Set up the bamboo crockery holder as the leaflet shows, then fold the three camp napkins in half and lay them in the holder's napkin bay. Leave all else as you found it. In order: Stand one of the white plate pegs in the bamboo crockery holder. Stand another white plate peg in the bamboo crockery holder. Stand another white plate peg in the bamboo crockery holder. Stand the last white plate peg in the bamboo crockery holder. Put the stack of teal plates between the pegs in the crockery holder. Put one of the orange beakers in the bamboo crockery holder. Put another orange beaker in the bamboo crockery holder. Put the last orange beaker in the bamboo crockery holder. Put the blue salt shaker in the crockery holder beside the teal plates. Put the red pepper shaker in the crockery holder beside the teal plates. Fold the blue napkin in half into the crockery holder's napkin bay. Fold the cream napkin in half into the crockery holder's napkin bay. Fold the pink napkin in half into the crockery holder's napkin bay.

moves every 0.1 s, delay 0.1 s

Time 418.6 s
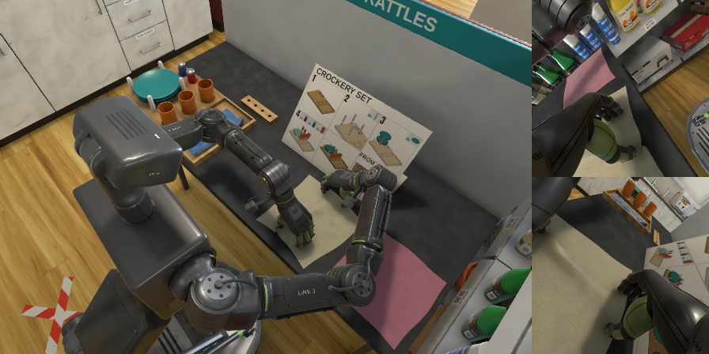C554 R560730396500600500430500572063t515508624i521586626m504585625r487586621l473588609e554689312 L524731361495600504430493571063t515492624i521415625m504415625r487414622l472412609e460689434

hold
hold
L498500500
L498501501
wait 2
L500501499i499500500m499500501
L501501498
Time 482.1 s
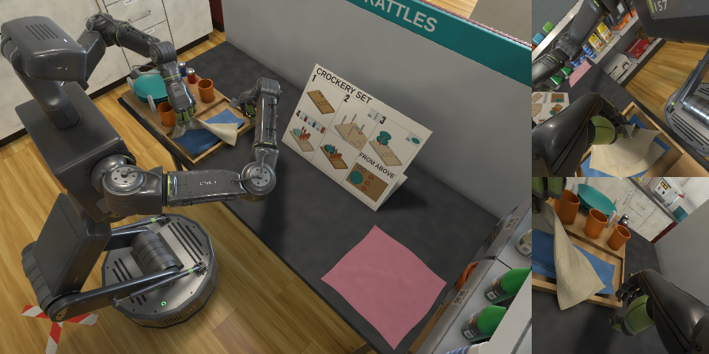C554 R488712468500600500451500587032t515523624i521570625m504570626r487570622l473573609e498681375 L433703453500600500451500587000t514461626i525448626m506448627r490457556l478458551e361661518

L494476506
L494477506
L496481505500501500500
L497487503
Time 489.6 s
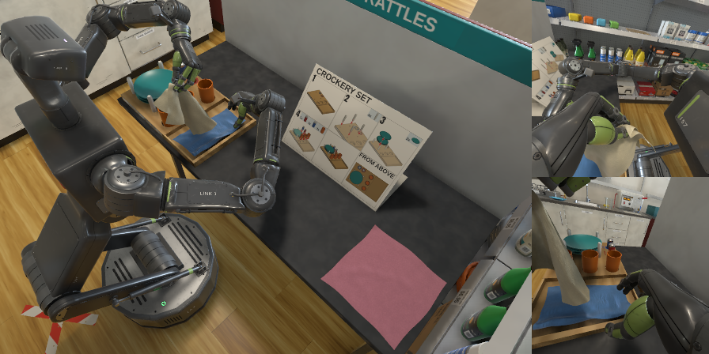C554 R474705462448586502480486597064t515507625i524586626m506587626r490540566l478539560e498688366 L437666451461571441417500555000t514461626i525448626m506448627r490457556l478458551e367654516

R487493493499508516500
R487494493499508516500
R487493493499507516500
R488494493499506514500e498506486
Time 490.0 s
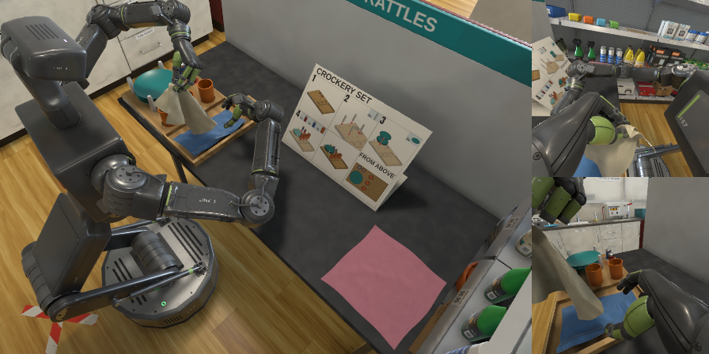C554 R468702459430571507494485599065t515507625i524586626m506587626r490540566l478539560e497693359 L437666451461571441417500555000t514461626i525448626m506448627r490457556l478458551e367654516

R489495494499506512500 L499499500
R491496496499505510500
R493497497500503507500
R496498498500502504500
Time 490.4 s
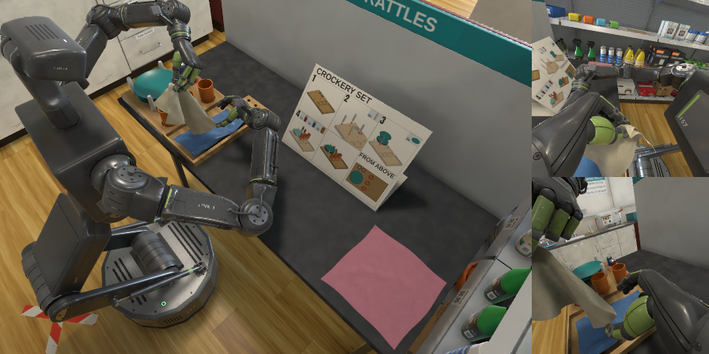C554 R464700457421560511503486599065t515507625i524586626m506587626r490540566l478539560e496695355 L437666451461571441417500555000t514461626i525448626m506448627r490457556l478458551e367654516

hold
hold
hold
R497500499
R494502500501501500500
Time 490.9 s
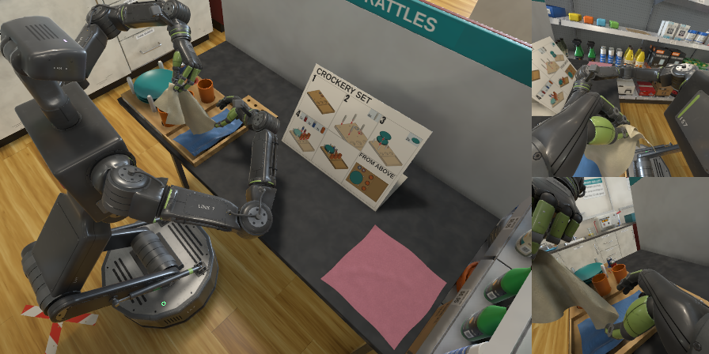C554 R464700457420559512504486599065t515507625i524586626m506587626r490540566l478539560e496695354 L437666451461571441417500555000t514461626i525448626m506448627r490457556l478458551e367654516

R491504500502503500500
R490506500503504500500
R487507500503504501500
R485508500503504501500
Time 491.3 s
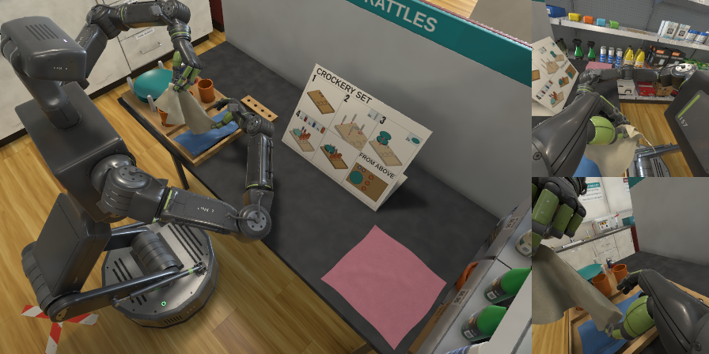C554 R460703458420558518509482598065t515507625i524586626m506587626r490540566l478539560e495697351 L437666451461571441417500555000t514461626i525448626m506448627r490457556l478458551e367654516

R486507500503504500500
R488507500503504500500
R491505500502503500500
R493503500502502500500
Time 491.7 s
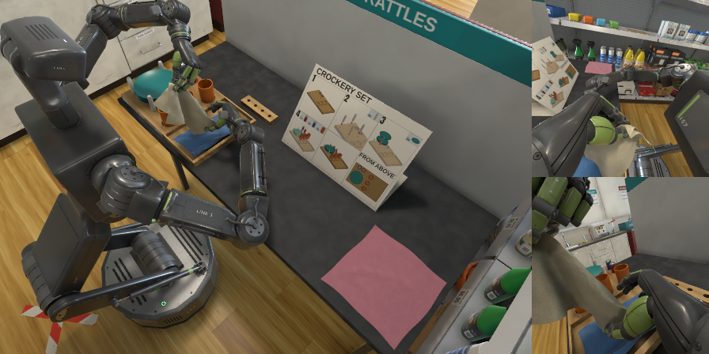C554 R455706458421556524515479597065t515507625i524586626m506587626r490540566l478539560e493700348 L437666451461571441417500555000t514461626i525448626m506448627r490457556l478458551e367654516

R497500500501501500500
hold
R499499499
hold
Rt500504500i500496500m500495500
hold
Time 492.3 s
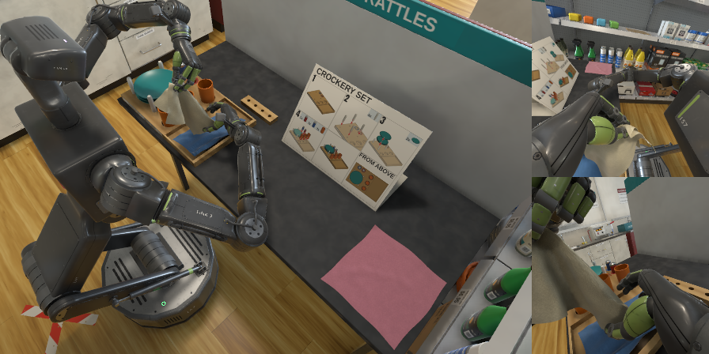C554 R454706458421556526516478596064t515507625i524586626m506587626r490540566l478539560e493700348 L437666451461571441417500555000t514461626i525448626m506448627r490457556l478458551e367654516

Ri500496500m500495500
Rt500503500i500495500m500495500
Rt500503500m500495500
Rt500504500i500495500m500495500
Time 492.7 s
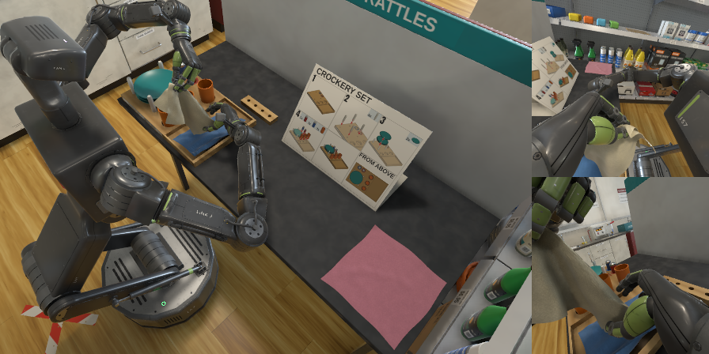C554 R454706458421556526516478596054t515511625i524580626m506580626r490540566l478539560e493700348 L437666451461571441417500555000t514461626i525448626m506448627r490457556l478458551e367654516

Rt500504500i500495500m501495500
Rt500504500i500494500m501495500
Rt500504500i500494500m500494500
Rt500504500i500494500m500494500
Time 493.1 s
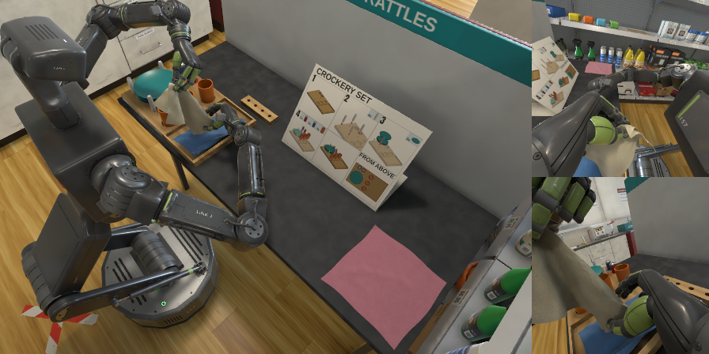C554 R454706458421556526516478596043t515516625i524574626m507574626r490540566l478539560e493700348 L437666451461571441417500555000t514461626i525448626m506448627r490457556l478458551e367654516

Rt500505500i500494500m500494500
Rt500505500i500494500m500494500
Rt500506500i500494500m500494500
Rt500506500i500494500m500494500
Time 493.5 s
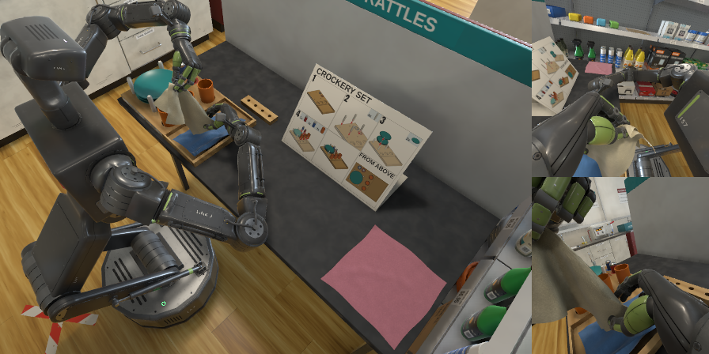C554 R454706458421556526516478596030t515521625i524566626m506566626r490540566l478539560e493700348 L437666451461571441417500555000t514461626i525448626m506448627r490457556l478458551e367654516

Rt500506500i500494500m500494500
Rt500506500i500494500m500494500
Rt500506500i500493500m500494500
Rt500506500i500493500m500494500
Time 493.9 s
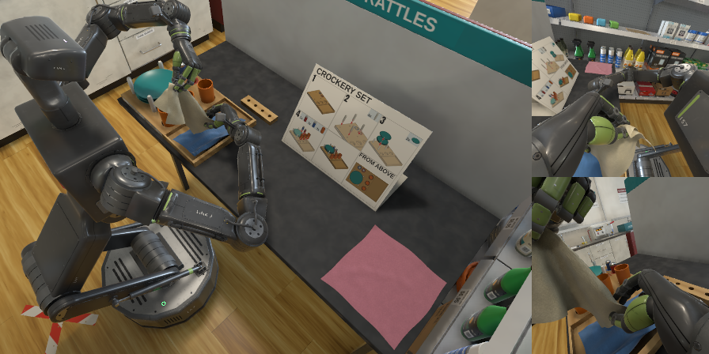C554 R454706458421556526516478596015t515529625i524559626m506559626r490540566l478539560e493700348 L437666451461571441417500555000t514461626i525448626m506448627r490457556l478458551e367654516

Rt500506499i500493499m500494499
Rt499506499i500493499m500494499
Rt499506500i500494499m500494500
Ri500495499m500495500
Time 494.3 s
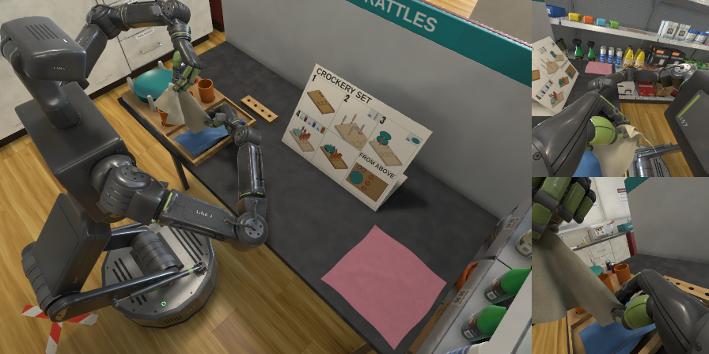C554 R454706458421556526516478596002t515535624i524552625m506552625r490540566l478539560e493700348 L437666451461571441417500555000t514461626i525448626m506448627r490457556l478458551e367654516

Rt500506500m500496500
Rt500505499i499498499m500498499
Rt501510497i498496498m499495497r500500499
Rt501514495i497493497m499492496r500500497l501500497
